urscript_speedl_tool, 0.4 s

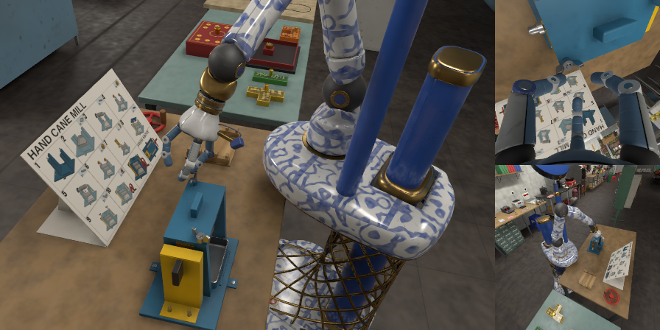R -100 567 643, -34 90 -26, -72 -43 -54, 45, tips 0 -28 145, 28 16 147, -28 16 146. Base. Camera 807, 5 65 76, 100 -8 0

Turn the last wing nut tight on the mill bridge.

speedl(in_tool([0.020, 0.005, -0.011, 0.32, 0.51, -1.30]), a=5)
rq_move(167)
set_thumb([0.000, -0.003, 0.001])
set_index([0.000, 0.000, 0.000])
set_middle([0.000, 0.000, 0.000])
set_base([0.000, 0.000, 0.000])
